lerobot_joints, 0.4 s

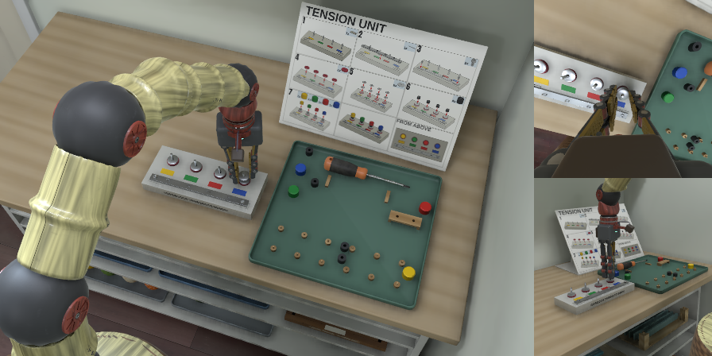R joints -11 14 31 87 0 47 -27, 599 118 68, 0 1 -100, 62 -78 0, 24. Torso joints 141. Camera 35 -401 1153, 44 35 -83, 60 -80 -3
{"j1.pos": -11.5, "j2.pos": 14.2, "j3.pos": 30.9, "j4.pos": 87.4, "j5.pos": 0.5, "j6.pos": 47.1, "j7.pos": -27.2, "grip.pos": 18, "t1.pos": 141.0}

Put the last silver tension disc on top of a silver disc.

{"j1.pos": -11.5, "j2.pos": 14.2, "j3.pos": 31.1, "j4.pos": 87.5, "j5.pos": 0.5, "j6.pos": 46.8, "j7.pos": -27.2, "grip.pos": 17, "t1.pos": 141.0}
